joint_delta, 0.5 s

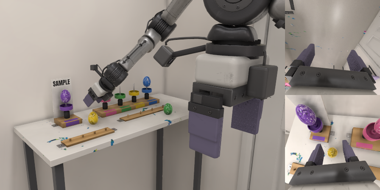R joints 0 55 -38 91 -4 -64 -73, 392 -540 103, 39 -60 -69, -83 -55 0, 55. L joints 38 51 -58 115 -123 92 -18, 423 254 262, 1 0 -100, -96 -29 -1, 94. Torso joints 634. Base. Camera 665 493 396, -43 -87 -25, -90 44 0

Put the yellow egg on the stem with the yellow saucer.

R519477491467489518490500 L500500500500501500500500 B500500500
